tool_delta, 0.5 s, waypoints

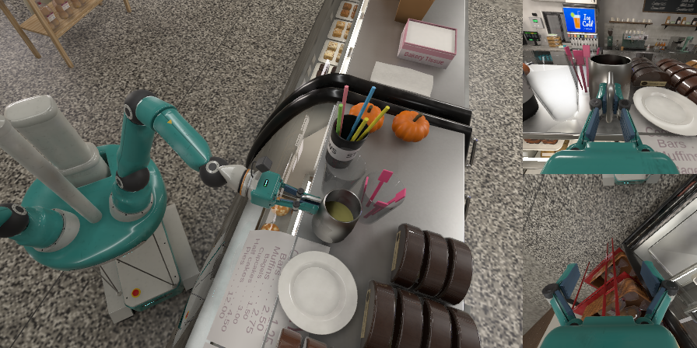R -581 843 -48, 0 100 0, 90 0 43, 96. L 128 600 290, 94 1 -33, -33 0 -94, 8. Camera 1912, 2 85 52, 100 -3 0

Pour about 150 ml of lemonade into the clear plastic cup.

R500500500 L503500500500502500493
